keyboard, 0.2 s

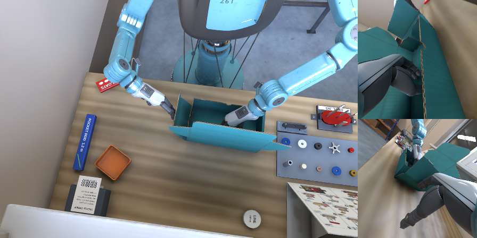R -66 913 363, 22 96 -17, 82 -28 -50, 96, tips 15 -12 123, 21 105 124, 4 107 125. L 198 949 290, 1 96 -27, 96 7 27, 28, tips 14 -25 125, 21 -68 125, 4 -68 125. Base. Camera 969, 0 94 33, 100 0 0

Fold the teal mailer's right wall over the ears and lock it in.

R> d4 r3 s5 k1 q2 x4 thumb 0 11 2 index 0 -7 2 middle 0 -6 0 L> x2
